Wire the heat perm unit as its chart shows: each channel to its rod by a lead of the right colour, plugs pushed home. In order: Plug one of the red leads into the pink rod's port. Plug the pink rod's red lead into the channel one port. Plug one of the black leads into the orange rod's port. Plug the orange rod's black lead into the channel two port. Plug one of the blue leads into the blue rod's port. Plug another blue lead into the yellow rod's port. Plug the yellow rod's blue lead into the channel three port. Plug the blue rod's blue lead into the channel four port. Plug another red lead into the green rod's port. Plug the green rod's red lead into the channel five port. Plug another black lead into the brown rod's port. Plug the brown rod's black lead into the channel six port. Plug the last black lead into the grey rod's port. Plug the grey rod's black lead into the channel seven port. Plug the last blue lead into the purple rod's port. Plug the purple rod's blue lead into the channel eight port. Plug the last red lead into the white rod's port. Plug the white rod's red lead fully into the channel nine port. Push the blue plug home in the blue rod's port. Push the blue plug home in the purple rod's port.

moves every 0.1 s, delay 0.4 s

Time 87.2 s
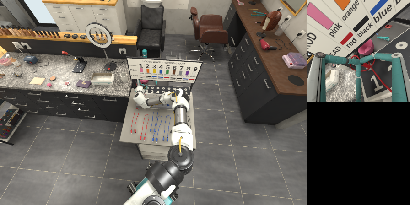C557 R466751468497540591527588462000t500500666i507505666m494503666e539674368 E458557

hold
R501511497
R501508498
R501505499
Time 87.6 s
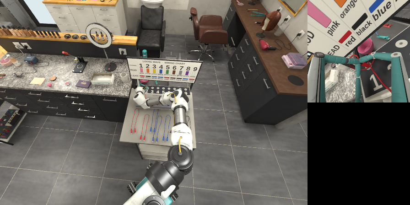C557 R465752469497540592527589462000t500498666i507503666m493501666e537675370 E458557

R501503499
R501502499
hold
hold
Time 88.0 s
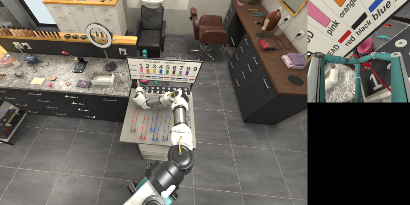C557 R466753469497541591527588462000t500498666i507503666m493501666e538675370 E458557

R500502497
Re498499500
hold
hold
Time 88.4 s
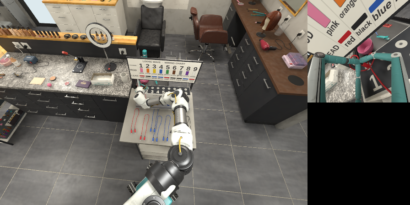C557 R466752468497541591527588462000t500499666i507504666m493502666e538675368 E458557

hold
R500500497t500514491
R500499497t500507494i490495493m509497493
R500498497t500493499i501501499m499502499
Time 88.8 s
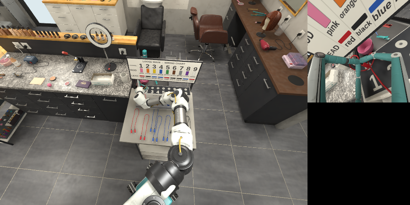C557 R466753468497541591527588462000t500499666i507504666m493502666e538674368 E458557

Rt500484501i508505501m492507501
R500498495t500482502i509506502m490508502
R501497493t500487502i508506502m492505502
R501497490t500497501i503502501
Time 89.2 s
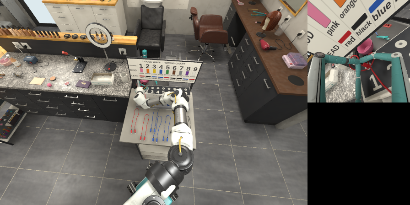C558 R466753467497541591527588462000t500499666i507504666m493502666e538674368 E458557

R501496487
R500493485t500502500i499499500
R500489484
R500485480
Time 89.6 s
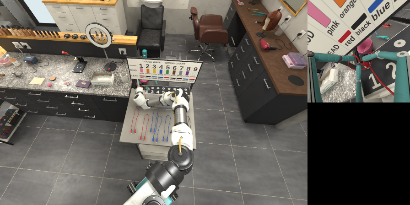C558 R466753465497541591527588462026t500480667i517510668m484509667e539674368 E458557

R501481476499500500500
R500478466497500499500
R500475458496500498500
R499473450495500498500
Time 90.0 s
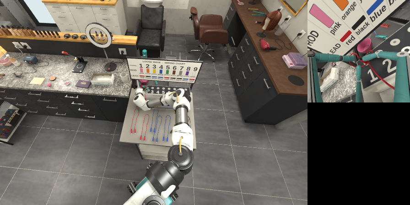C558 R466751461496541591527588462025t500481668i516509668m484509667e541673367 E458557

R499473447494500497500e515483499
R498475444493500497500
R500478443492500497500
R501484441491500497500
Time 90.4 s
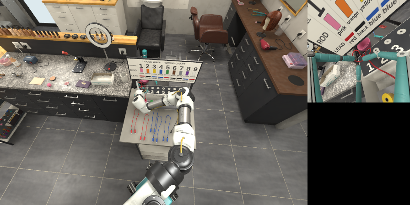C558 R466744450497544590529587459025t500482668i516509668m484509667e546669367 E458557

R504490441491500496500
R506498440490500496500
R508505441489500496500
R513509445487499495500
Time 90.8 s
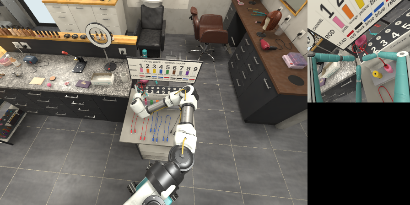C558 R466736431497551586531582452025t500482668i516509668m484509667e551664367 E458557

R518511453484499494500
R524508472481499493500e523488493
R524504489481499493500
R518501500486499495500m501500500
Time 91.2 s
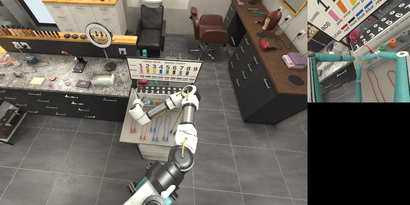C558 R468736411499561579535574443025t500482668i516509668m484509667e553663366 E458557

hold
hold
R500498498499500500500
hold
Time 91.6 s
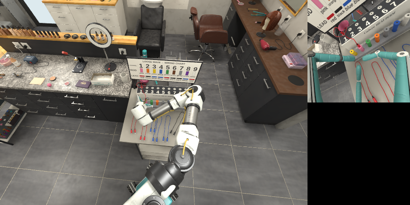C558 R476741401503576565541558430025t500482668i516509668m484509667e559661365 E458557

hold
B499500500
B492496496
B478490489
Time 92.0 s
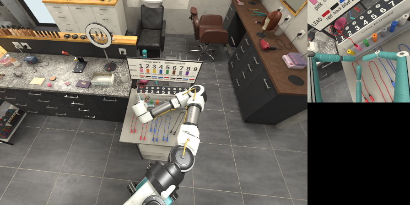C558 R478741401504579562542555428024t500482668i516509668m484509667e562659364 E458557

B463483482
B454479477
B452478476
B457481478
